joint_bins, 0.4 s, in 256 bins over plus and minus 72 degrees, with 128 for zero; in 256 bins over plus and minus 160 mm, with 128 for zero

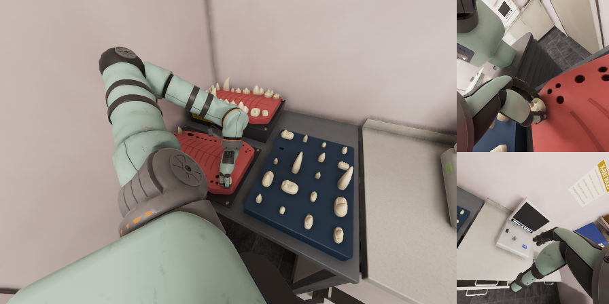R joints 147 67 -91 83 -109 115 -171, 429 -173 489, 0 0 -100, 100 0 0, 81, tips 13 -10 103, 18 89 104, 3 90 105. L joints 45 111 -68 131 -73 80 43, 204 347 20, 0 0 -100, 65 76 0, 26, tips 14 -18 104, 20 -57 105, 4 -58 104. Torso joints 306. Base. Head 58 44. Camera 67 71 466, 33 62 -71, 85 -52 -6

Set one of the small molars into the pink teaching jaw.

128 128 128 128 128 128 128 255 128 128 128 128 128 128 128 128 128 129 130 129 129 129 130 128 117 128 137 129 128 120 129 128 121 129 128 128 128 128 128 128
